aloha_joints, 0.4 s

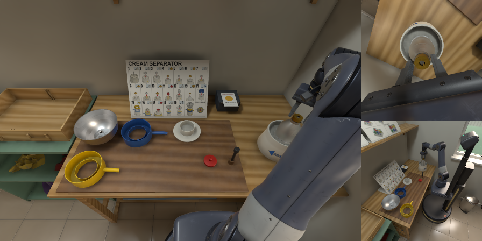R joints 37 33 68 1 79 4, 457 -297 219, 0 1 -100, 66 75 1, 42. Torso joints 436. Base. Head 0 48. Camera 20 153 680, 67 0 -74, 0 -100 0
[0.647, 0.569, 1.189, 0.009, 1.384, 0.073, 0.39, 0.436, 0.000, 0.000, 0.000, 0.003, 0.837]

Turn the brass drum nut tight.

[0.648, 0.571, 1.186, 0.010, 1.388, -0.816, 0.39, 0.436, 0.000, 0.000, 0.000, 0.004, 0.837]
